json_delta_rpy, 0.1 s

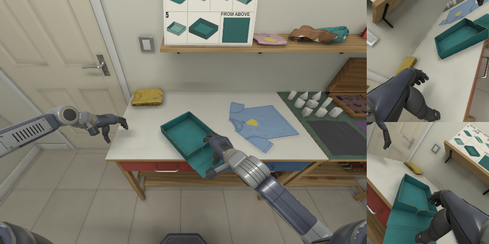R 454 -116 913, 33 12 -94, 89 28 35, 87, tips 15 -4 124, 21 98 125, 4 98 125, -13 98 122, -28 98 106. L 548 312 917, 4 -3 -100, -82 57 -5, 83, tips 14 3 124, 21 -95 125, 4 -96 125, -13 -96 122, -27 -96 107. Base. Head 0 46. Camera 114 1 1445, 70 0 -72, 0 -100 0

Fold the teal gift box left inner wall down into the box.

{"right": {"position": {"x": -4.9, "y": -6.7, "z": -1.5}, "rotation": {"roll": 0.3, "pitch": -1.0, "yaw": 2.0}, "grip": 0.98, "thumb": {"thumb_x": 0.0, "thumb_y": -1.9, "thumb_z": 0.0}, "index": {"index_x": 0.2, "index_y": 1.9, "index_z": 0.0}, "middle": {"middle_x": 0.0, "middle_y": 1.5, "middle_z": 0.0}, "ring": {"ring_x": 0.0, "ring_y": 2.2, "ring_z": 0.8}, "little": {"little_x": 0.0, "little_y": 1.1, "little_z": -1.0}}, "left": {"position": {"x": 0.1, "y": -0.3, "z": 0.1}}}
